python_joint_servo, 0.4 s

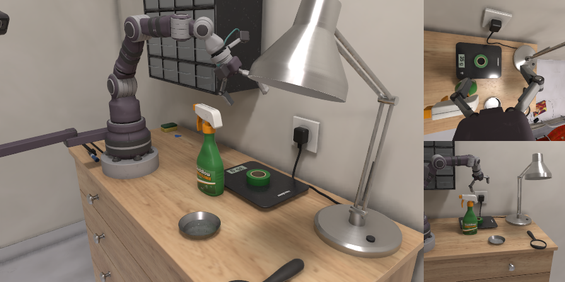R joints -4 31 10 67 -37 55 -63, 334 171 965, 24 48 -84, 89 23 39, 92. Camera 897 -348 1142, -76 55 -34, 59 80 -2
arm.servo_j([-0.074, 0.541, 0.170, 1.175, -0.642, 0.957, -1.095])
arm.gripper.move(0.092)

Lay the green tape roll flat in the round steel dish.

arm.servo_j([-0.010, 1.188, 0.435, 0.707, -0.612, 1.061, -1.058])
